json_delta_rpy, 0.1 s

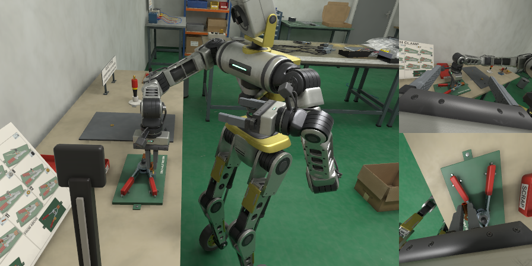R 471 21 78, 3 1 -100, 84 -55 2, 11. L 332 241 346, 41 -91 -7, -91 -41 2, 110. Base. Camera 802 756 648, -51 -72 -48, -83 55 6

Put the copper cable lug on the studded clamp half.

{"right": {"position": {"x": 0.2, "y": 1.2, "z": -4.4}, "rotation": {"roll": -0.6, "pitch": 0.5, "yaw": 0.6}, "grip": 0.00}}
